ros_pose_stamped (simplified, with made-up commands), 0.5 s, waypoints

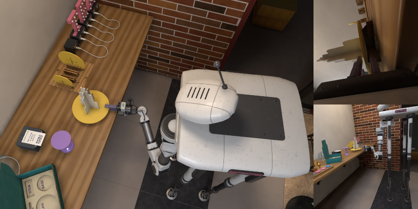R 645 -216 863, 100 -1 0, 0 0 -100, 22. Base. Camera 339 424 2317, 0 -43 -90, -99 -9 5
pose: {position: {x: 0.6450, y: -0.2163, z: 0.8630}, orientation: {x: -0.497, y: 0.503, z: -0.501, w: 0.498}}
gripper: {position: 0.0216}
base: {forward: 0.0000, left: 0.0000, turn_left: 0.000}

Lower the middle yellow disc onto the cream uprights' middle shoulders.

pose: {position: {x: 0.6067, y: -0.2161, z: 0.8661}, orientation: {x: -0.515, y: 0.497, z: -0.503, w: 0.485}}
gripper: {position: 0.0256}
